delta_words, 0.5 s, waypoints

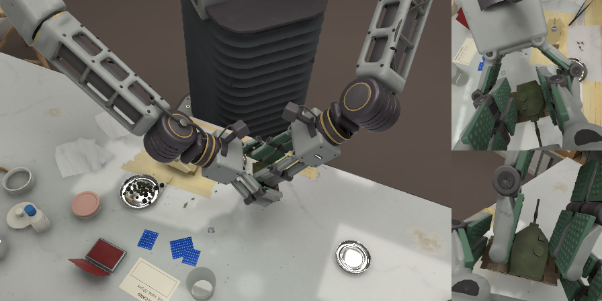R 88 715 457, 81 58 2, 2 0 -100, 95. L 82 676 455, -66 75 -1, -2 -1 100, 38. Camera 815, 0 81 59, 100 0 0

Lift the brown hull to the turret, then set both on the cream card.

R right 0 close 5 L left 4 down 6 away 1 cw 1 tipleft 1 close 5
